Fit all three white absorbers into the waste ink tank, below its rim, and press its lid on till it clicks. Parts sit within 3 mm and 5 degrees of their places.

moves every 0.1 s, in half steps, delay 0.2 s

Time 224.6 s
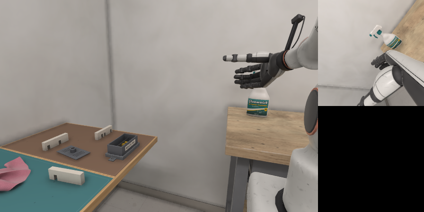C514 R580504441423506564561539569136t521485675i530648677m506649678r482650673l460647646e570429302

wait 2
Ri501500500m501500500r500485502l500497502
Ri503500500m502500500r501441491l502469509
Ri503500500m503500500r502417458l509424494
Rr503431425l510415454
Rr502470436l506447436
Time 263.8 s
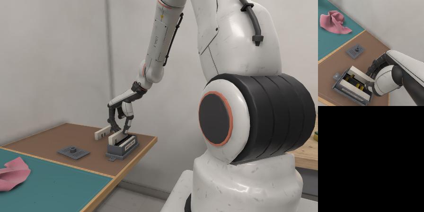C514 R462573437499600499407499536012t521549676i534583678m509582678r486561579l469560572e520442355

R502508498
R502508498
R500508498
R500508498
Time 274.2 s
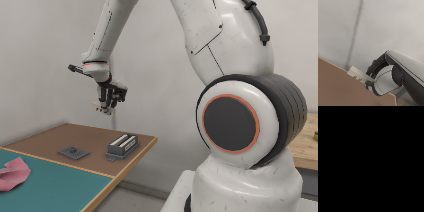C514 R442553461481594529535479591012t521550676i534583678m509584678r485561579l469560572e504442347

R516502472496536515500
R518502471494536513500
R518502469492534513500
R518500469490534513500
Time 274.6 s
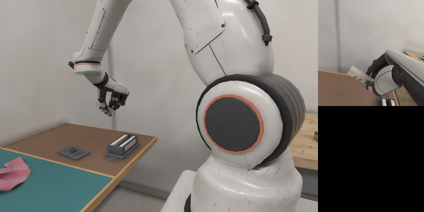C514 R445553455478591535561485578012t521550676i534583678m509584678r485561579l469560572e502441344

R518500469488534514500
R518500467487534512500
R520500465487536512500
R520500465487536512500
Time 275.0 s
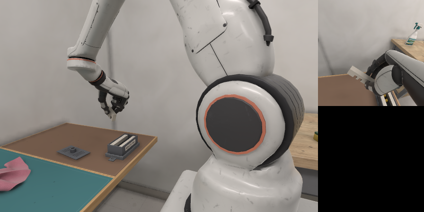C514 R449553449478591535580496560012t521550676i534583678m509584678r485561579l469560572e502441343

R520500465487534512500
R520500465485534510500
R519500463485534510500
R519500463487536512500t501512497i498493498
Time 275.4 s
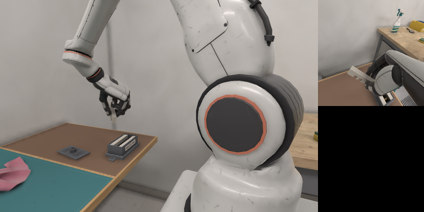C514 R453553442479592534593508537012t521550676i534583678m509584678r485561579l469560572e502441342

R521498463487536512500
R521500463485534510500
R521500463485534508500
R518500465480532505500
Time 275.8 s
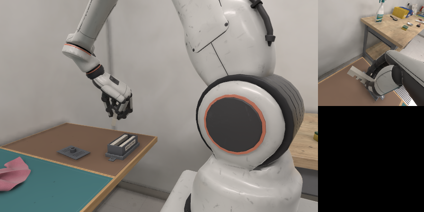C514 R458553434480593532598518509012t521550677i533583678m509583678r485561579l469560572e503440342

R512498472476528499500
R510500481471526492500
R505502489468522488500
R501510496470516488500
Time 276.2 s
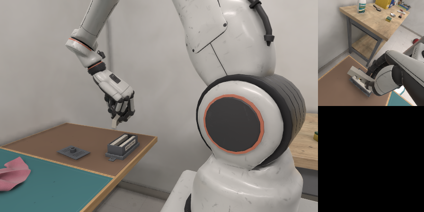C514 R462553427485596525597520483012t521550677i533583678m509583678r485561579l469560572e503441345

R499522496474514487500
R500540498481510490500
R500554498489506495500
R500548498496502499500
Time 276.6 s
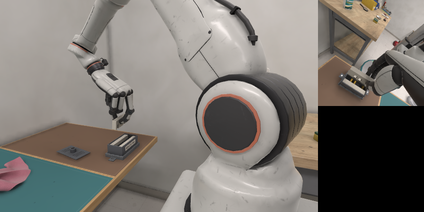C514 R463555424497600505594505466012t521550677i533583678m509583678r485561579l469560572e496450355

R500532498
R500518498
R500510500
hold
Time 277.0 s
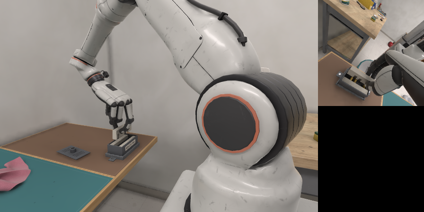C514 R463566424500600500593500464012t521550677i533583678m509583678r485561579l469560572e492457361

R502500498
hold
hold
hold
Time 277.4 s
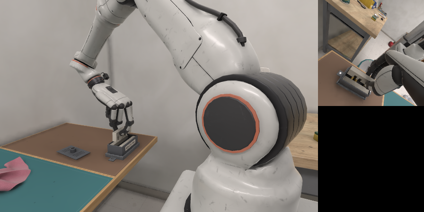C514 R463567424500600500593500464012t521550677i533583678m509583678r485561579l469560572e492457361

R502502500497500496500
R500508502497500494500
R500510502497500494500
R502508500499500494500
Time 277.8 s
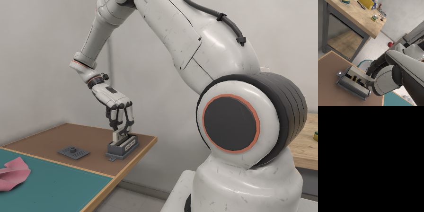C514 R463567424501600499593498464012t521550677i533583678m509583678r485561579l469560572e491458361

R502508500499500496500
R500510498
R502510500
R502508500
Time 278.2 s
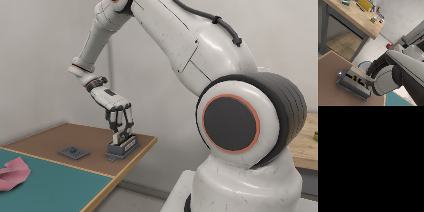C514 R463570425505600498593495464012t521550677i533583678m509583678r485561579l469560572e489461363

R502508498
R502508498
R502508500
R502508500
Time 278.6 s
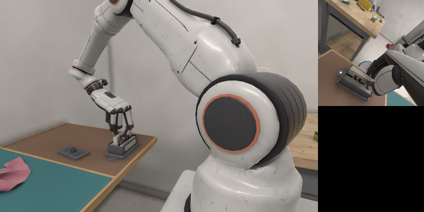C514 R463572424505600498593495464012t521550677i533583678m509583678r485561579l469560572e488462364

R502510500
R502510500
R502510500
R502494500
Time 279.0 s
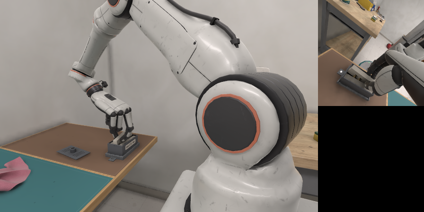C514 R463574424505600498593495464012t520550677i533583678m509583678r485561579l469560572e488463364

hold
hold
hold
hold
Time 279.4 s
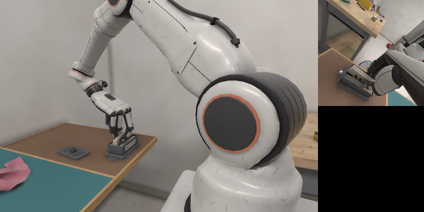C514 R463574424505600498593495464012t520550677i533583678m509583678r485561579l469560572e488463364

hold
R502496500t502513496m500495498
R502492502498500500500
R503492508487502506500
R503494510477502511500
R505498507485500508500
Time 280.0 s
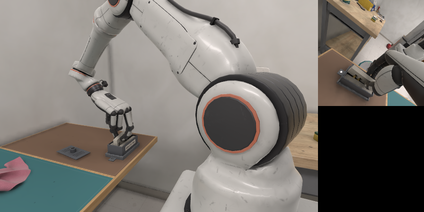C514 R463573425503600494593495464012t520550677i533583678m509583678r485561579l469560572e488464366

R502498502494500503500
hold
hold
hold
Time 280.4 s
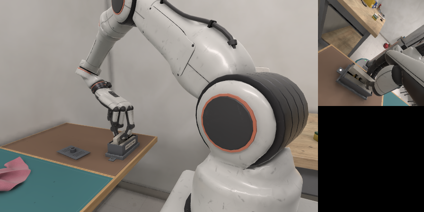C514 R463572425500599487593495464012t520550677i533583678m509584678r485561579l469560572e489466368

R502502500
R504506499
R504508497
R502508498
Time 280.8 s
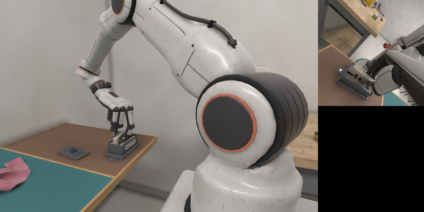C514 R463573425500599487593495464012t520550677i533583678m509584678r485561579l469560572e489466368

R500508500
R502508502
R502496500t504513497m499494498
hold
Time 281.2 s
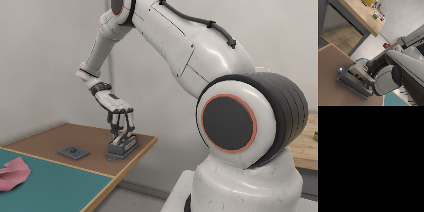C514 R463575425500599486593495464012t519550676i533583678m509584678r485561579l469560572e489466369

hold
hold
hold
hold
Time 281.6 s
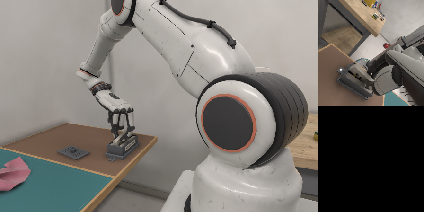C514 R463574425500599487593495464012t520550677i533583678m509583678r485561579l469560572e489466368

R502492500496500503500
R502486500493498505500
R504484501491498507500
R502486500489498508500
R502490500489500508500
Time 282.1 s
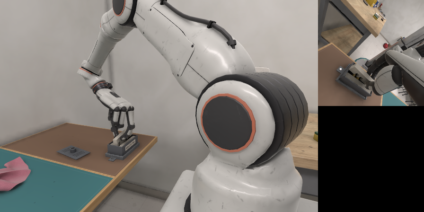C514 R463573425497599483593496465012t521550677i533583678m509583678r485561579l469560572e490466369

R502492500491500507500
hold
hold
hold
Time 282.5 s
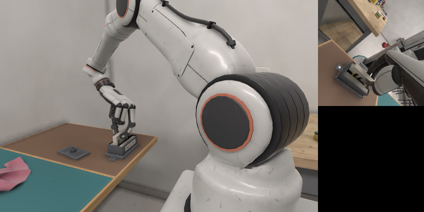C514 R463571425492597476594499465012t521550677i533583678m509583678r485561579l469560572e492467371

R502498498500498500500
R501500496498498502500
R501502496
R504504499496500501500
R502506500496500501500
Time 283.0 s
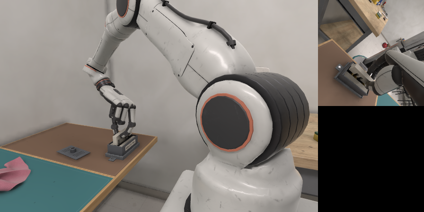C514 R463571425491596475594499466012t521550677i533583678m509583678r485561579l469560572e492466371

R502506502496500503500
R502506500
R502508500498500502500
R502510498
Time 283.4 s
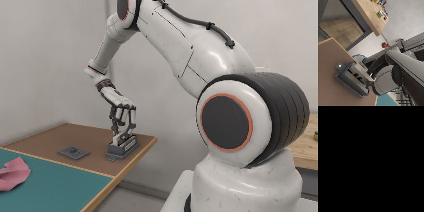C514 R463572425491596472594499466012t521550677i533583678m509583678r485561579l469560572e492468372

R502508500
R502508500500500500500
R502508498
R502508498
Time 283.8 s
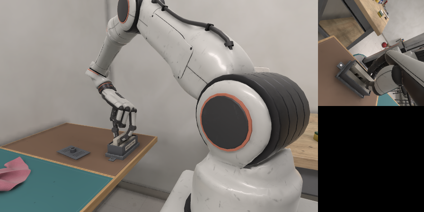C514 R463574425490595471594500466012t521550677i533583678m509583678r485561579l469560572e491469373

R500498498
hold
hold
hold
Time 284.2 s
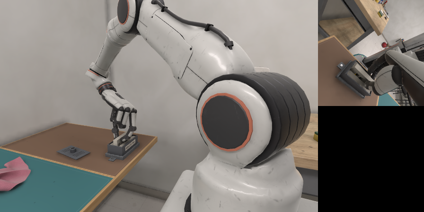C514 R463575425490595471594499466012t521549677i533583678m509583678r485561579l469560572e491470373

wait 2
R502498498t502507498i500496499m500497499
Rt500501500i500499500m500499500
Rt500499500i500501500m500501500
R502498498t500499500i500502500m500502500
Rt500499500i500503500m500503500
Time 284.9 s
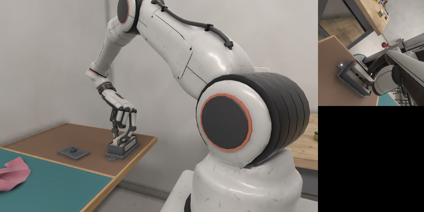C514 R463575425490595471594500466013t521549677i534583678m509583678r485561579l469560572e491470373

Rt500498500i500503500m500503500
Rt500495500i500506500m500505500r500499502l500499502
Rm500503500r500497508l501497507
Rt501498499i500502500r500498505l501498505
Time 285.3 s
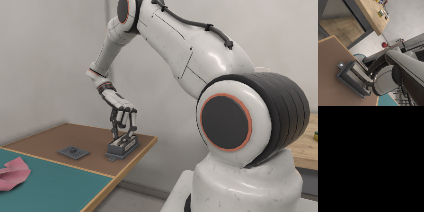C514 R463575425490595471594500466018t520547677i534586678m509586678r485561579l469560572e491469373

Ri500499500r501496506l501498507
R502486498t501497500i500502500m500503500r501497505l500500504
R502466498t500491500i500508500m500509500l500500502
R502444498504498501500i500509500r500500503l501500502
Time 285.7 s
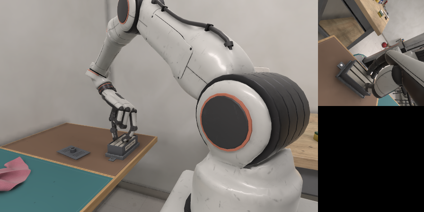C514 R463575425490595471594500466025t521543677i534590678m509589678r486558586l469557579e491469373

R499430496510496503500r500501502
R497436492519492504500i500502500r500501502
R494464489527488507500r499501502l500499502
R492486485531486508500
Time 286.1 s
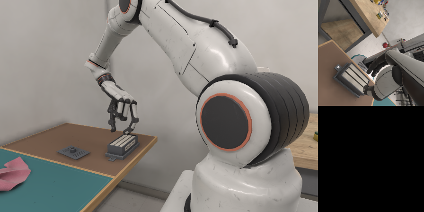C514 R463564425489596475595502468042t521535677i534599678m509598678r486556592l470557583e494463369

R490494485533486506500
R486496486533484506500
R482496484533484504500
R480496484533482504500
